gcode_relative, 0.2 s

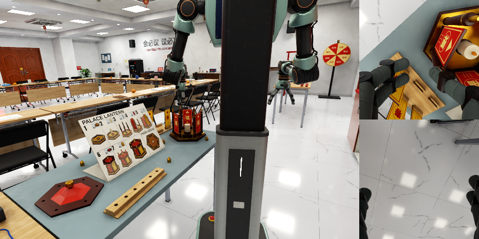R 454 -320 969, 0 0 -100, 0 100 0, 126, tips 0 -75 146, 12 74 147, -12 74 147. L 460 352 966, 4 2 -100, -90 -43 -5, 26, tips 0 22 146, 12 -21 146, -12 -21 147. Base. Camera -953 110 1249, 95 17 -28, 17 -98 -3

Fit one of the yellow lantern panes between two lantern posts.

T2 G91 G1 X6.1 Y23.4 Z-4.3 A0.0 B0.2 C8.7 S26.0
